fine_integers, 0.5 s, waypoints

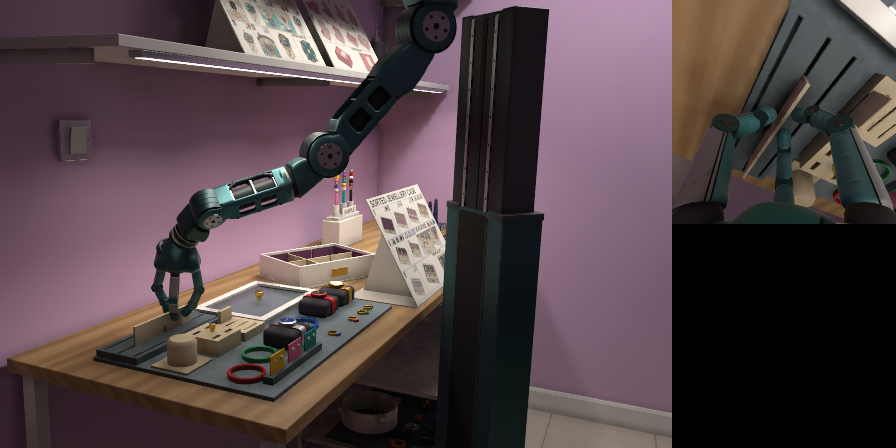R 595 -100 60, 4 -5 -100, -70 72 -6, 22, tips 0 -19 153, 17 10 152, -17 10 152. Base. Camera 783 1263 489, -37 -91 -17, -93 37 2
59468,-10035,5950,-11730,28895,-916,2207,0,-1926,15271,1655,955,15246,-1701,982,15241,0,0,0

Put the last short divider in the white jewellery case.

59486,-10046,5945,-11728,28896,-914,0,0,-755,15276,935,528,15261,-976,495,15251,0,1,1
